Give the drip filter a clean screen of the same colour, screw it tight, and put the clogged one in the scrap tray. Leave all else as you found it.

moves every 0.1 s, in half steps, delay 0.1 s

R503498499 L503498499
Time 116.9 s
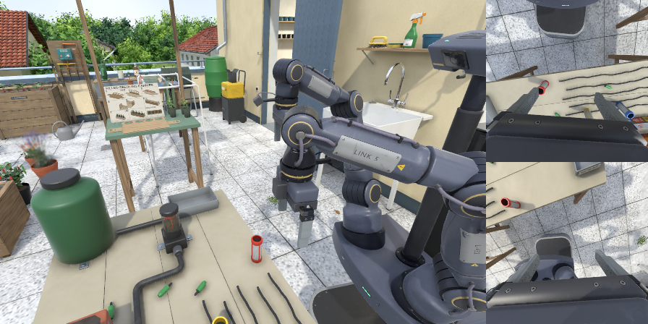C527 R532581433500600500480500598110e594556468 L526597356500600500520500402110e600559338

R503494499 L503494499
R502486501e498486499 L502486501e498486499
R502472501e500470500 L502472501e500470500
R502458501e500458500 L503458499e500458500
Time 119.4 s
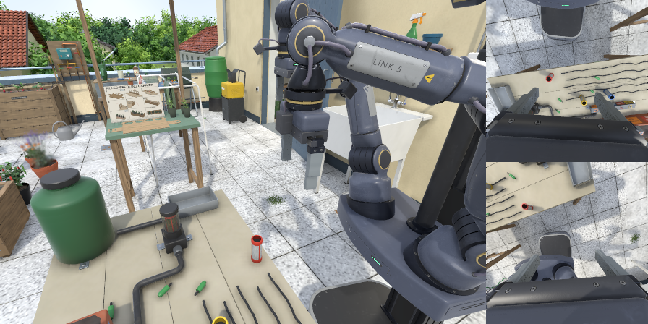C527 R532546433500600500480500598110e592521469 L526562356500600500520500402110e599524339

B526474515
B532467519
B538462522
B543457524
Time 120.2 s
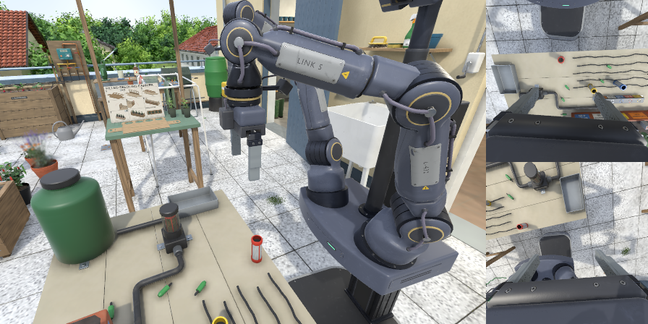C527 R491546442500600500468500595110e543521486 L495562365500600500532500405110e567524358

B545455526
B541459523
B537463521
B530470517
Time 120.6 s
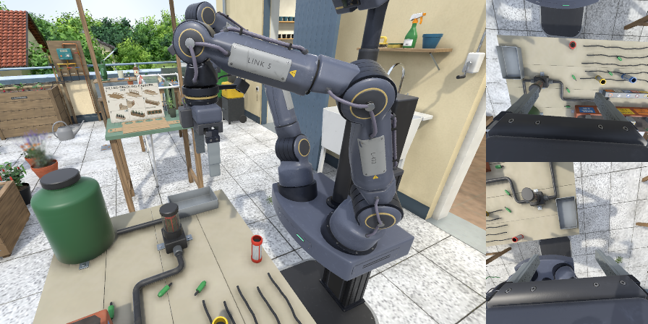C527 R466546445500600500461500592110e517521492 L476562368500600500539500408110e550524367

B524476514
B516483510
R504498500 B508492505
hold
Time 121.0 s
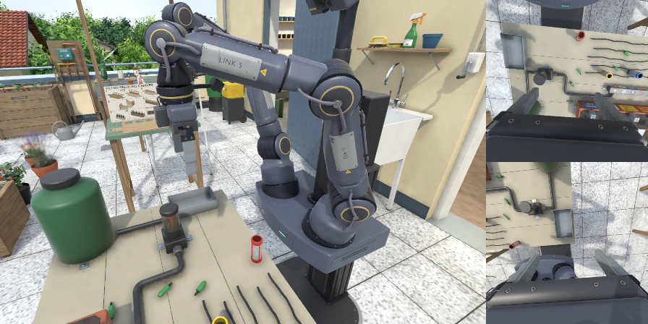C527 R454546446500600500458500591110e505520495 L466562370500600500543500409110e542524370

hold
hold
hold
hold
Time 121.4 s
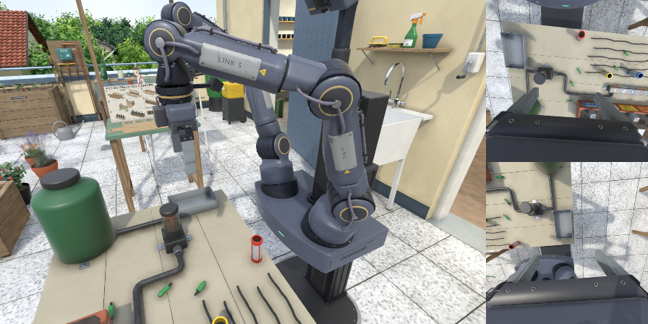C527 R454546445500600500457500591110e505521494 L467562369500600500543500409110e542524370

hold
hold
R502516505500500500460 L494512509500536500475
R498538510500500500460 L487528516500574500500
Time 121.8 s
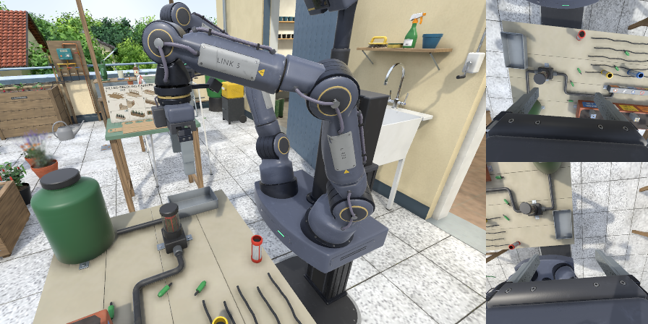C527 R454547446500600500458500591110e506520495 L466563370500600500534500406110e542524370

R495560517500500500460 L481538520500596500500
R496576522500500500460 L481538520500602500500
R497586525500500500462 L480538522500604500500
R494590526 L482538523500604500500
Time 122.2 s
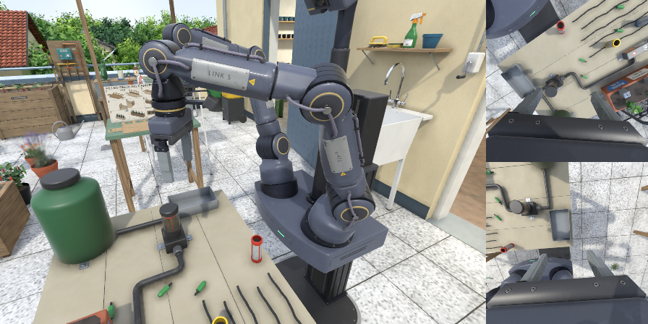C527 R453563450501600500458500591063e510520500 L462571374501600500463500407085e538526368

R495586524 L481538520499602502500
R496582522 L480540522502606501500
R497564518 L480540522500606500500
R497544512 L480538522500604500500
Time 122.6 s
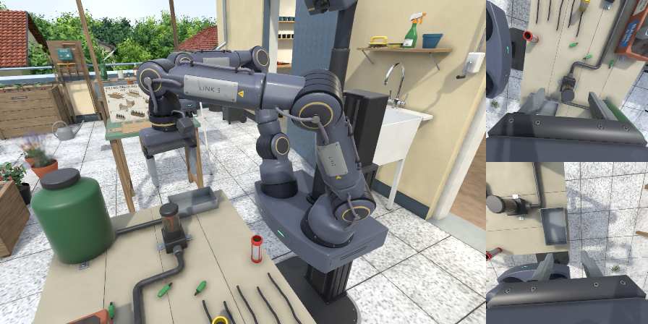C527 R451580454501600500458500591054e512521503 L457579379500600500409500458085e534529366

R500522506 L481538520500606500500
L481540520502606501500
L481538520502604501500
L480538522499606502500
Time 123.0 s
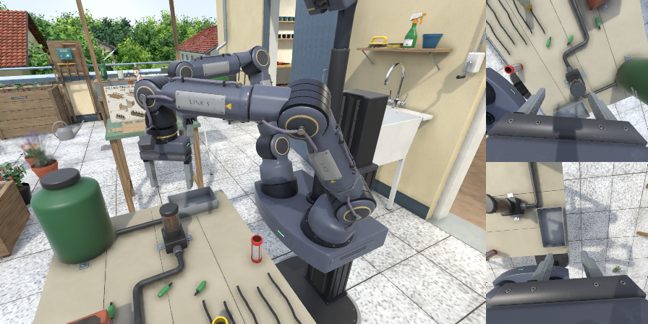C527 R451583455500600500458500591054e513521503 L453588383500600500406500533085e528533364

L480538522499604502500
L482538523500602500500
L483540521500604500500
L482536519502600501500
